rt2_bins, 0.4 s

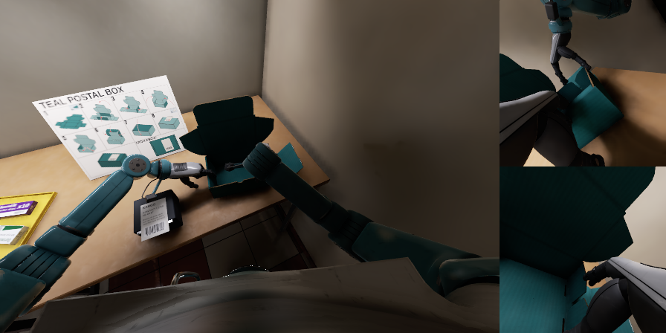R 474 -81 930, 10 -3 -99, 95 -30 10, 96, tips 16 -10 123, 21 106 124, 4 107 125. L 460 133 875, 9 -29 -95, -26 92 -30, 37, tips 15 -12 125, 15 -91 124, 6 -39 68. Base. Head -6 54. Camera 119 -8 1416, 59 -6 -81, -10 -99 0

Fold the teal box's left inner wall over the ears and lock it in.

0 128 128 128 128 128 128 27 128 128 128 128 128 128 128 128 128 128 128 129 128 128 128 196 128 128 128 128 128 128 128 128 128 128 128 128 128 128
